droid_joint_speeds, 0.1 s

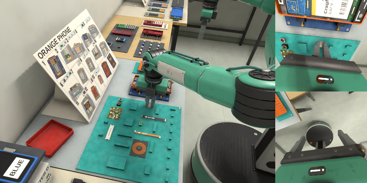R joints 91 36 -79 124 97 -99 88, 439 -105 959, 0 0 -100, 0 -100 0, 110. L joints 102 60 -117 105 91 -72 -42, 560 362 817, 1 0 -100, -100 -9 -1, 10. Torso joints 538. Base. Camera 423 982 1406, 23 -73 -64, -94 -34 6

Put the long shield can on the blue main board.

[0.00, 0.00, 0.00, 0.00, 0.00, 0.00, 0.00, 0.00, 0.18, -0.01, -0.07, 0.02, 0.10, -0.06, -0.01, 1.00, 0.000, 0.000, 0.000, 0.00]
